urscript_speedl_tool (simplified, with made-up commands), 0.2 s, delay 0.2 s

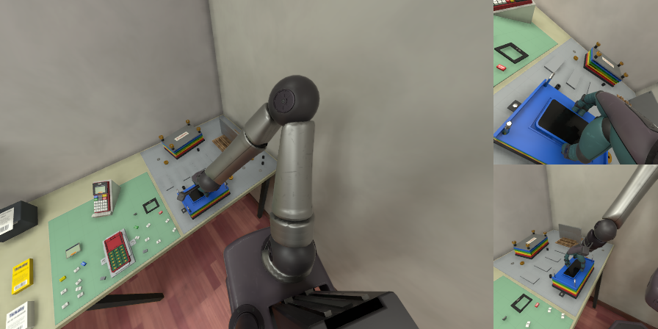R -202 673 368, 0 100 -1, -61 1 79, 58, tips 14 11 124, 24 83 125, 6 83 126, -10 43 56, -22 42 51. Base. Camera 1599, 0 80 61, 100 0 0

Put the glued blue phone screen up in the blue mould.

speedl(in_tool([0.000, 0.003, -0.004, 0.00, 0.00, 0.00]), a=5)
rq_move(65)
set_thumb([0.000, -0.029, 0.000])
set_index([0.001, 0.027, 0.000])
set_middle([0.001, 0.028, 0.000])
set_ring([0.002, 0.002, 0.013])
set_little([0.003, -0.010, 0.010])
set_base([0.000, 0.000, 0.00])
